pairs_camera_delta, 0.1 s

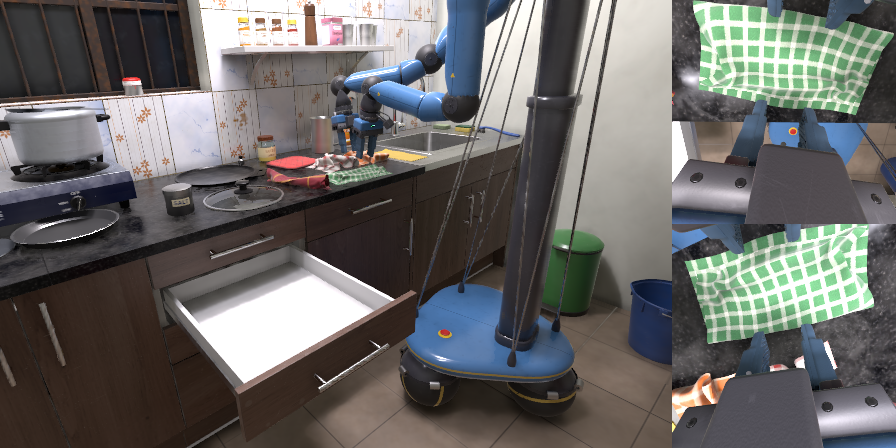R 49 -280 1471, 14 97 18, -86 22 -46, 36. L 102 -247 1388, -8 84 53, 86 -22 47, 36. Base. Camera 1182, -4 -93 -37

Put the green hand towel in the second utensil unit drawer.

R: position x=+0 y=+12 z=+5 rotation rx=+0.0 ry=+0.1 rz=+0.0 | L: position x=+0 y=+12 z=+5 | base forward=+0 left=+0 turn_left=+0.0
